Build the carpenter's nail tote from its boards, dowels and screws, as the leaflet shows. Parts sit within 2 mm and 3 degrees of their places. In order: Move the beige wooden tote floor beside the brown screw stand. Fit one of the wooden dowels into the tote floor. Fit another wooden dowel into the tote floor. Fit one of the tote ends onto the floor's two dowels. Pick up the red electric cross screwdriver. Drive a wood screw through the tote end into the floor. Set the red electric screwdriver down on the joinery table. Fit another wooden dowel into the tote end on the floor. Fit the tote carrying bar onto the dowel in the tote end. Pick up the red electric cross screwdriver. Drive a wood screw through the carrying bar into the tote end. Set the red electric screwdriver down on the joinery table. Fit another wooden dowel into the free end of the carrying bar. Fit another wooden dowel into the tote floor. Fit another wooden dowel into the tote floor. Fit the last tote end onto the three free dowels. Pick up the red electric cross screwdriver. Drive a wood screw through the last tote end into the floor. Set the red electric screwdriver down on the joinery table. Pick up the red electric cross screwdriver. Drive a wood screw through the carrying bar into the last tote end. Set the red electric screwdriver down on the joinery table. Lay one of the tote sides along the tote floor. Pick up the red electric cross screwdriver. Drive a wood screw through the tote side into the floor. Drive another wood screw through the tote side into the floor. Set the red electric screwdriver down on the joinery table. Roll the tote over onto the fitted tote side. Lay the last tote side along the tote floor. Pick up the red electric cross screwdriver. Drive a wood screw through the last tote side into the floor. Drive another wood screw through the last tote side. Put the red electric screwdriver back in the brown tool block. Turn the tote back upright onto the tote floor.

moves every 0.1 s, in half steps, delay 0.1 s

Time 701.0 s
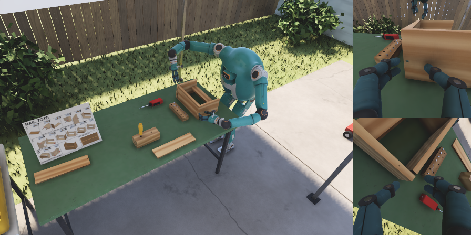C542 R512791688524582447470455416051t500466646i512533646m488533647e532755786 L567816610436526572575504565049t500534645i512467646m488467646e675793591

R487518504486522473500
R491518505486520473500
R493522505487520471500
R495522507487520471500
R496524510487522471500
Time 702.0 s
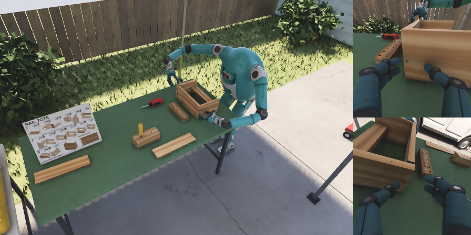C542 R510803692535549420421470447051t500466646i512533646m488533647e539771795 L567816610436526572575504565049t500534645i512467646m488467646e675793591

R513540520488512465500
R513538518490512466500e523546510
R515540517490512466500e529564507
R515532509490510474500e528560503
R515520494494506485500e521542497
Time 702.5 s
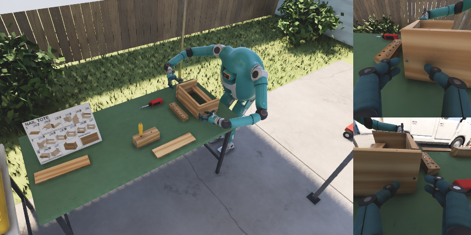C542 R513813696538529412409492458051t500466646i512533646m488533647e546784798 L567816610436526572575504565049t500534645i512467646m488467646e675793591

R512508488497502491500
hold
hold
hold
hold
hold
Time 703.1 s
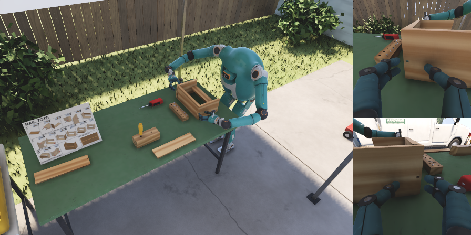C542 R515814695538525411408496460051t500466646i512533646m488533647e547787797 L567816610436526572575504565049t500534645i512467646m488467646e675793591

R500502500
hold
R502502498
hold
R500502500
hold
R501498496
